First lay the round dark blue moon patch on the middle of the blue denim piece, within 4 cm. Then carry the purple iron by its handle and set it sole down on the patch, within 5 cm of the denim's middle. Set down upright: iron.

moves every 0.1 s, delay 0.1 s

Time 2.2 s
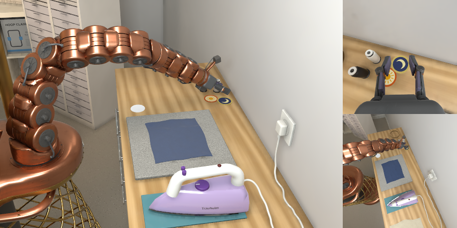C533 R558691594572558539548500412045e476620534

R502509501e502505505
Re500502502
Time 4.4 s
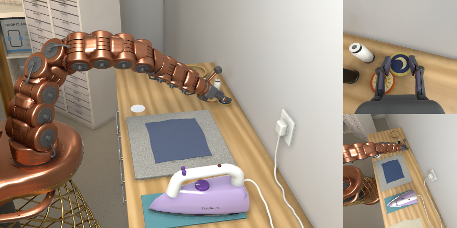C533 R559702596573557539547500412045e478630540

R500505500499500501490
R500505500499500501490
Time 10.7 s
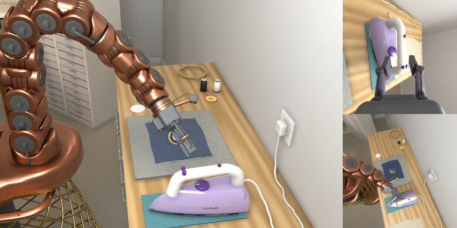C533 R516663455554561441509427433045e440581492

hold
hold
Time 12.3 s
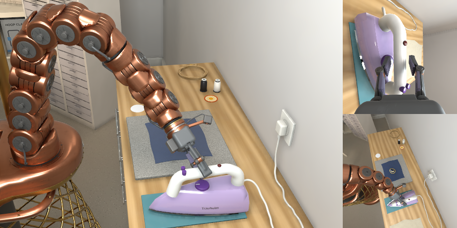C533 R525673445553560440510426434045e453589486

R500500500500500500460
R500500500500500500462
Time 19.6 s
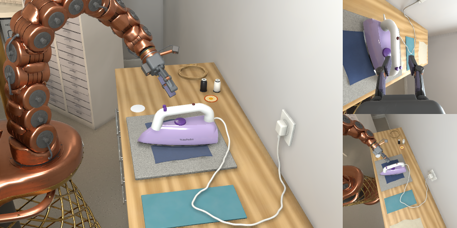C533 R503655531554560441510426433043e436578537

R497481503
R499491501
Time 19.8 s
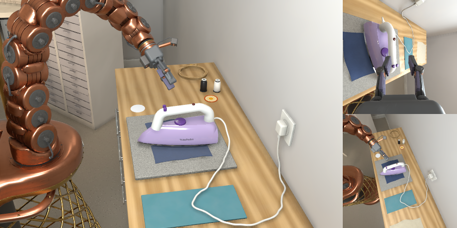C533 R502649533554560441509426433043e434576536

hold
hold
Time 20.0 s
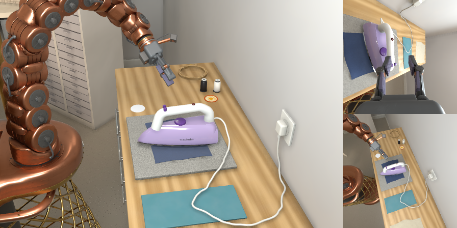C533 R501647533554560441509426433043e434575536

hold
hold
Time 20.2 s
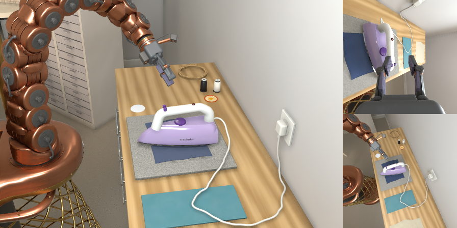C533 R501647533554560441509426433043e434575536

hold
hold
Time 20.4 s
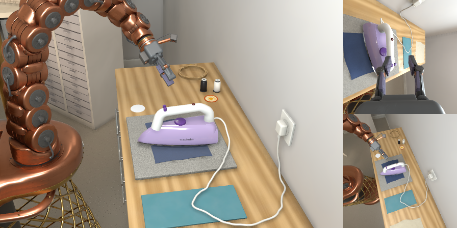C533 R501647533554560441509426433043e434575536

hold
hold
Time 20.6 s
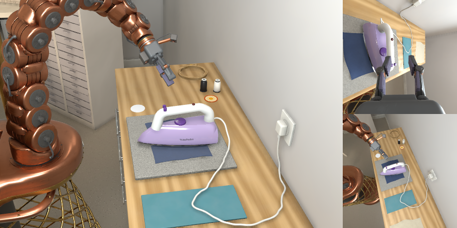C533 R502647533554560441509426433043e434575536

hold
hold
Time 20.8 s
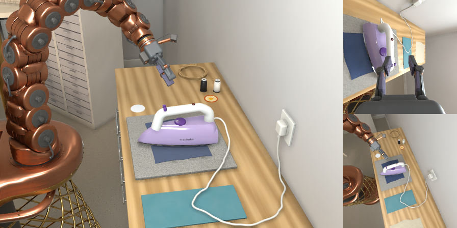C533 R502647533554560441509426433043e434575536

done
